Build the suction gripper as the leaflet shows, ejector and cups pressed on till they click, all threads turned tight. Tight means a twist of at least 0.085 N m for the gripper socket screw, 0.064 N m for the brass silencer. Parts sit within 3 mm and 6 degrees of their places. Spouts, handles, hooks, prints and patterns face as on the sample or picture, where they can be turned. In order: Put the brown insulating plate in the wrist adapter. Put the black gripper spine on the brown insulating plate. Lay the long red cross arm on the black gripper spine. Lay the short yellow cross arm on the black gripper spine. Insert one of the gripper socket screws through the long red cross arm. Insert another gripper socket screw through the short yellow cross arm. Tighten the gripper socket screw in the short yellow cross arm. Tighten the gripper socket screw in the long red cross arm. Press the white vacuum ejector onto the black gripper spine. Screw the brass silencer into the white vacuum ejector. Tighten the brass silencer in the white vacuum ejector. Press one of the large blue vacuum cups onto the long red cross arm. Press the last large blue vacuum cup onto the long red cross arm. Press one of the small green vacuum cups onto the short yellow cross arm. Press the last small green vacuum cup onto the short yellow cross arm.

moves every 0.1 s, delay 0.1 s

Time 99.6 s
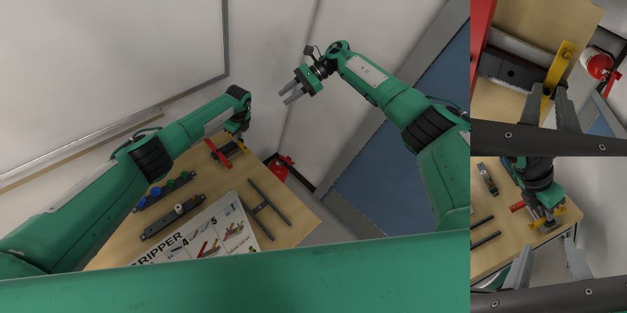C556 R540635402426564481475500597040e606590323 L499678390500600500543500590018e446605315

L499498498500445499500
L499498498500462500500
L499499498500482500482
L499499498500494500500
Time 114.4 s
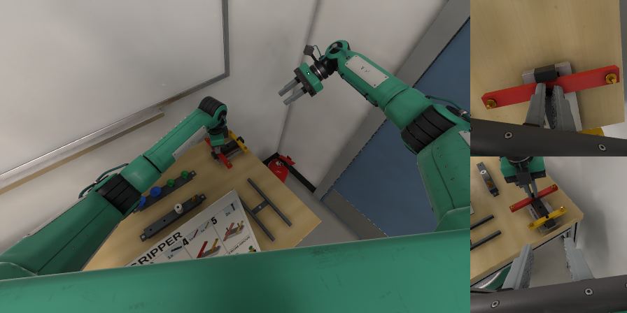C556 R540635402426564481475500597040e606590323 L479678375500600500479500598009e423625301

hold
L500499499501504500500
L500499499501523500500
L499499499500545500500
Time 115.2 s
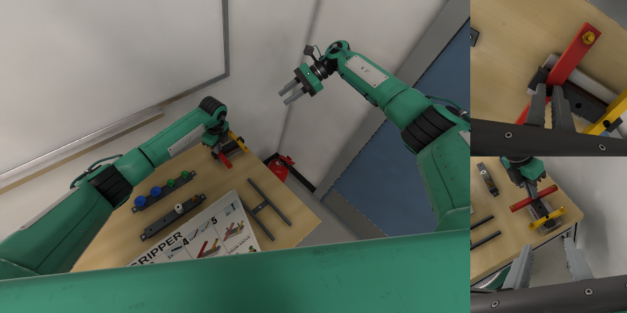C556 R540635403426564481475500597040e606590323 L479678376500600500576500565009e418619305

L499500499501558500500
L499500499500558500500e497489507
L499500499500558500500
L499500498501558500500
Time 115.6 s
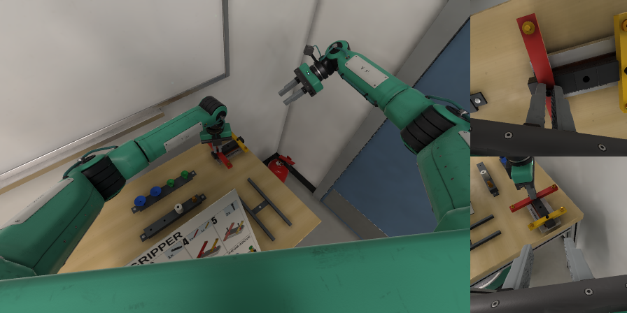C556 R540635403426564481475500597040e606590323 L479678376500600500600500496009e415613308

L499500498501558500500
L499500498500558500500
L499500498500558501500
L499500498500557501500
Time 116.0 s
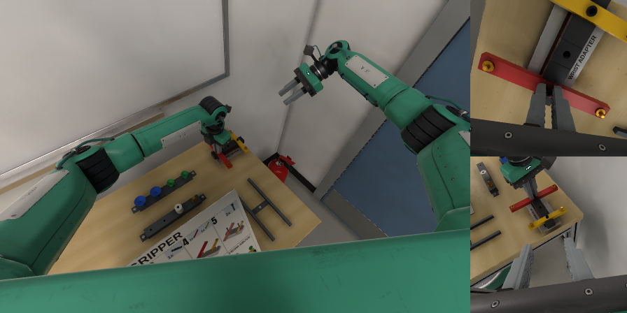C556 R540635402426564481475500597040e606590323 L479678375500600500563500422008e413608311

L499500498500557500500
L499500498500558500500e501493504
L499500498500558500500
L499500498500558500500
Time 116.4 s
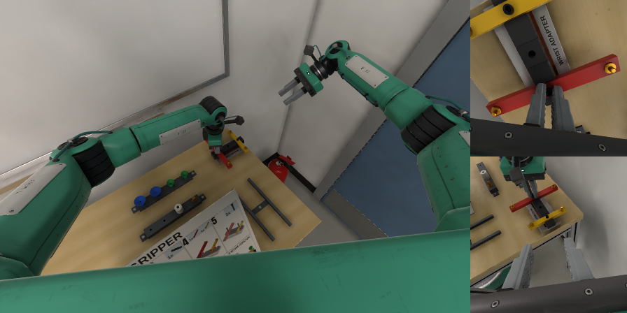C556 R540635402426564481475500597040e606590323 L479678375500600500473500404008e412604313

L499500498500558500500
L499500498500558500500
L499499498501558500500
L499499498501558501500
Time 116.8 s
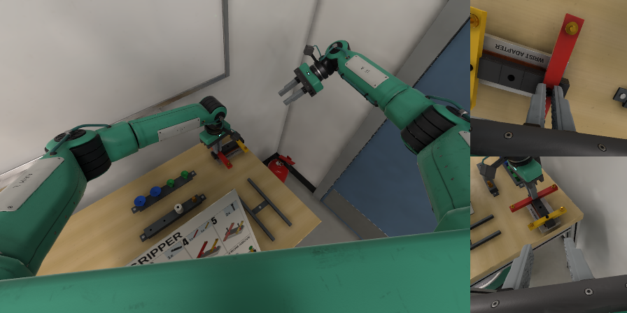C556 R540635402426564481475500597040e606590323 L479678375500600500415500448008e411599315

L499499498500558501500
L499499498500555500500
L498499498500539500500
L498499498500521500510
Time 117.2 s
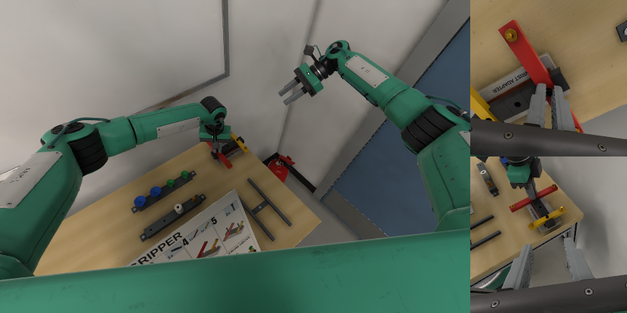C556 R540635402426564481475500597040e606590323 L479678375500600500402500519008e411596316

L499499499500509500500
hold
hold
L499498499
hold
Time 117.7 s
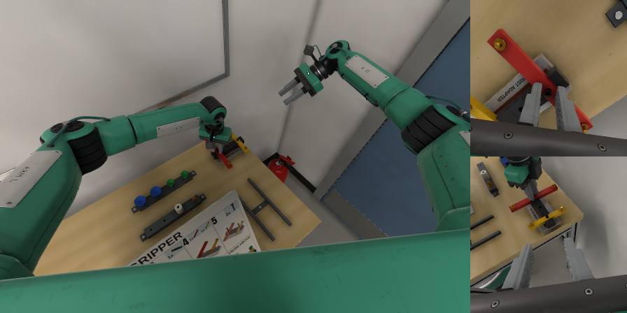C556 R540635402426564481475500597040e606590323 L479677375500600500404500527018e411596317

hold
hold
L499499499500476500500
L500499499500451500500e504510496
L500499498500441500500
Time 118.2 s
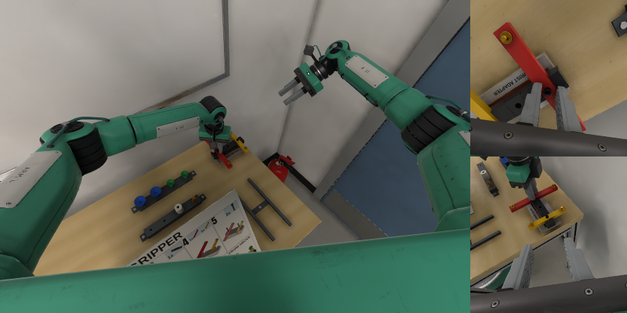C556 R540635402426564481475500597040e606590323 L479677375500600500400500493018e411597316

L499499498500441500500
L499499499500441500500
L499499499500441500500
L500500498500441500500
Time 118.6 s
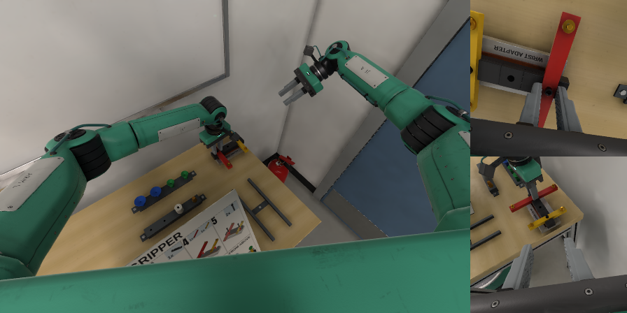C556 R540635402426564481475500597040e606590323 L479678375500600500441500419018e412601314

L500499499501441499500e504513495
L499499499500441499500
L499499498500441500500
L499499499500441500500
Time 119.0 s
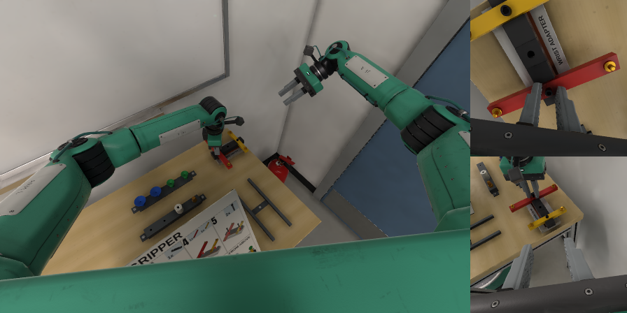C556 R540635402426564481475500597040e606590323 L479678375500600500524500403018e412606312

L500499499500441500500
L499499499500441500500
L499499498500441500500e507514493
L499499499500440500500
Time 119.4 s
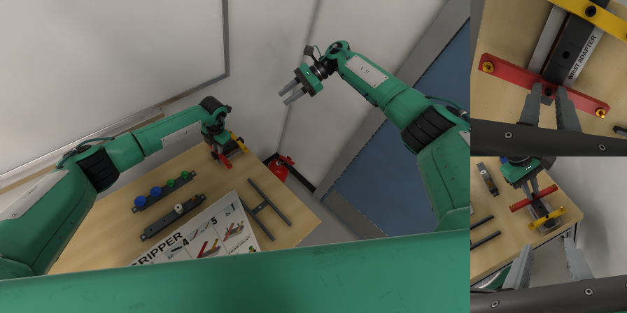C556 R540635402426564481475500597040e606590323 L479678375500600500589500455018e414611310

L499499499500440500500
L500499499501441500500
L500500498501441500500
L500499499500441500500
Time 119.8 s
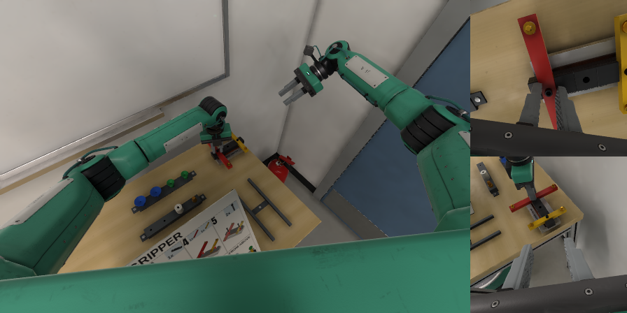C556 R540635402426564481475500597040e606590323 L479678375500600500592500540018e416616307

L499499499500441500500e512514492
L499499499500441500500
L499499498500441499500
L499498499500441499500
